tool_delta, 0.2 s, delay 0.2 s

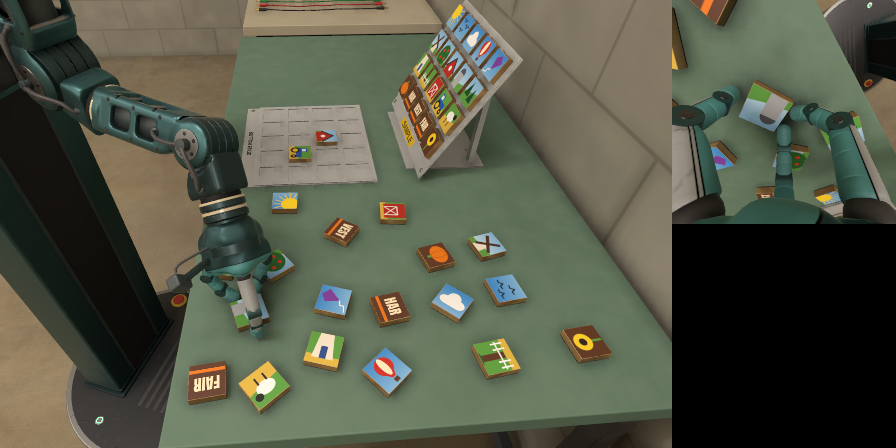R -133 541 402, 0 100 0, -41 0 91, 49, tips 0 -65 153, 15 8 151, -14 8 151. Base. Camera 1378, 1 69 72, 100 -1 0

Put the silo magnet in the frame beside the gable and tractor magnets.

R500500500500500500493t500512501i500500500m500500500 B500500500
